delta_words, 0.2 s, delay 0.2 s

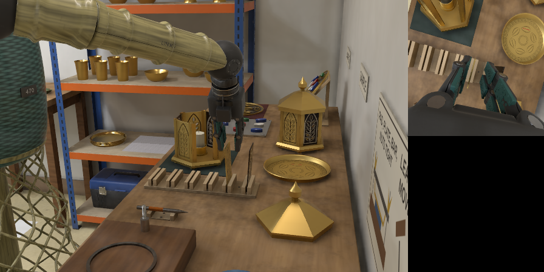R 59 363 1066, 9 93 36, 97 1 -25, 30. Base. Camera 502, -1 31 95, 100 2 0

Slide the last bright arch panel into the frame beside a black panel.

R down 4 tipaway 0 close 30 B500500500
